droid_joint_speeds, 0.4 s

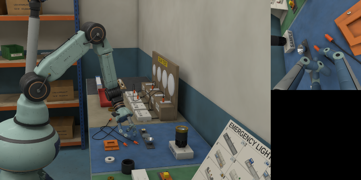R joints -20 37 122 -85 48 -17, 426 -14 42, 31 -63 -71, -31 64 -71, 26, tips 0 28 103, 15 9 146, -15 9 146. Torso joints 251. Base. Camera 180 -1383 673, 18 95 -27, 98 -19 0

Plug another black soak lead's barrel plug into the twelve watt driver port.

[0.07, 0.16, -0.06, -0.14, -0.03, 0.12, 0.82, 0.000, 0.000, 0.000, 0.000, 0.000, 0.000, 0.000, 0.000, 0.000, 0.000, 0.000, 0.000, 0.000]
